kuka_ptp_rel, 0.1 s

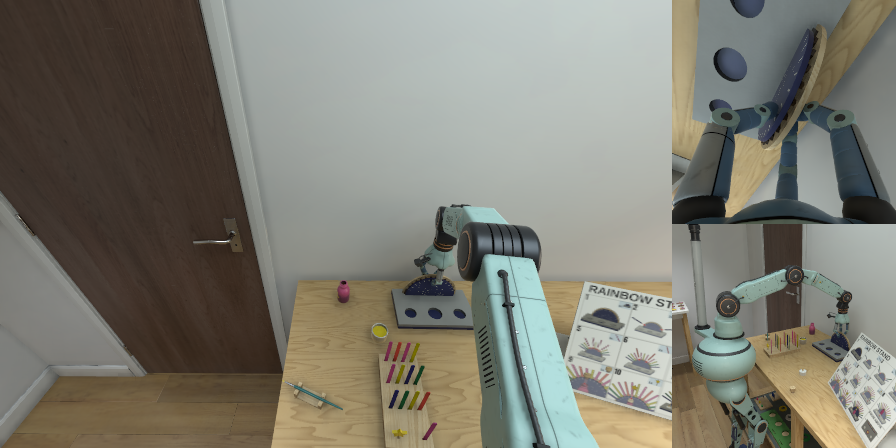R joints 27 61 55 2 59 -8, 592 -312 100, 1 -1 -100, 94 -35 1, 9, tips 0 -15 145, 11 9 143, -1 9 145. Torso joints 317. Base. Head -15 35. Camera 55 186 787, 79 -22 -57, -27 -96 0

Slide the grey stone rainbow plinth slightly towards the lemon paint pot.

GRIP(14.7)
